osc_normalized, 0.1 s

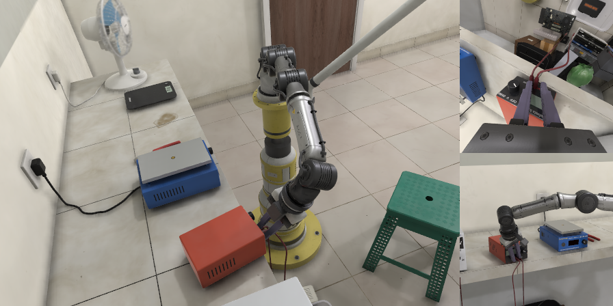R 593 186 34, 9 -50 -86, 51 77 -39, 17. Camera 1047 414 701, -66 -41 -63, -44 89 -12

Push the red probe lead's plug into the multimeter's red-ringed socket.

[-0.030, 0.019, 0.022, 0.000, 0.000, 0.000, 0.14]
